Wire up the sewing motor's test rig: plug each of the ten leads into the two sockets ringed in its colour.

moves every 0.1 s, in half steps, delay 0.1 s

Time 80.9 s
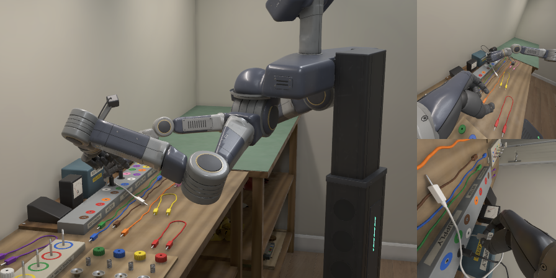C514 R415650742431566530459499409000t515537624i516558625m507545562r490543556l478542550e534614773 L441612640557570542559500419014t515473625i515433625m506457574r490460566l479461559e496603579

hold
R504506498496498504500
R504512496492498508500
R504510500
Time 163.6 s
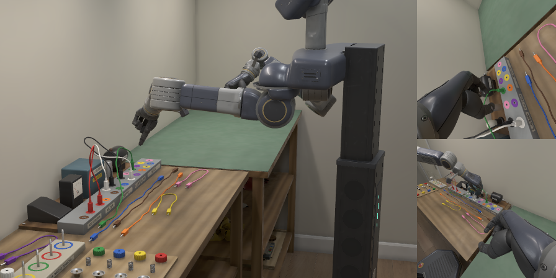C514 R524612839506582443401500490014t515526624i515566625m507544574r490540566l479539559e604608838 L440630783461592500507504400014t515474624i515433625m507456574r490460566l479461559e470573679

L512448382504482468500e510480398
L514456378504482470500e520486392
L514462376504484470500e528500392
L514464376506484472500e536508394
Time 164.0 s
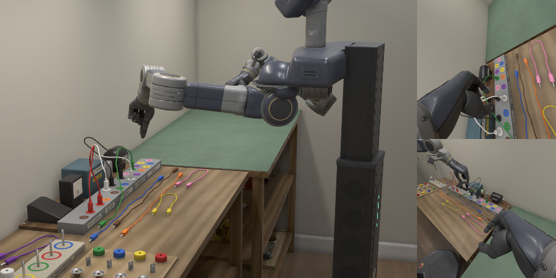C514 R524612838506582443401500490014t515526624i515566625m507544574r490540566l479539559e605608838 L443619758484599500521503402014t515474624i515433625m507456574r490460566l479461559e472569656

L514470374506484474500e544512398
L514474372506484474500e552516402
L516476372508484472500e560522406
L516478372510484474500e566526414
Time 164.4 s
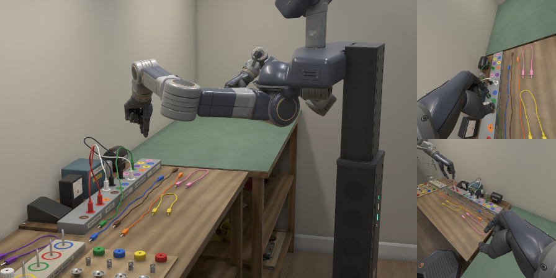C514 R524612838506582443401500490014t515526624i515566625m507544574r490540566l479539559e605608838 L447613734500600503532502405014t515474624i515433625m507456574r490460566l479461559e482571632

L514482370510484474500e570532422
L514486370510484474500e572532432
L514490370512484474500e576532440
L516492370514484472500e576530452
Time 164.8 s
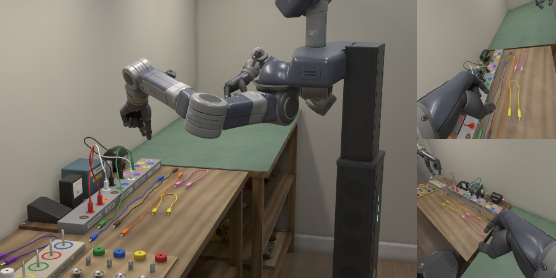C514 R524611838506582443401500490014t515526624i515566625m507544574r490540566l479539559e605608838 L451608703521597512545502411014t515474624i515433625m507456574r490460566l479461559e499577614

L516496368516482472500e574530458
L514500370518480470500e566534468
L514508374520478468500e560532476
L514516384522478468500e550534484
